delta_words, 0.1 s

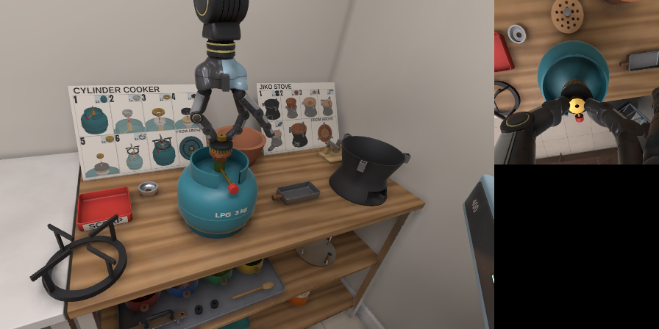R -33 281 596, 6 100 1, 97 -6 24, 20, tips 0 -22 175, 30 116 164, 0 21 177, -30 115 164. Camera 552, 6 52 85, 99 -11 0

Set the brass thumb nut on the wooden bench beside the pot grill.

R up 1 ccw 26 close 15t500518493i500492505m500472488r500492505
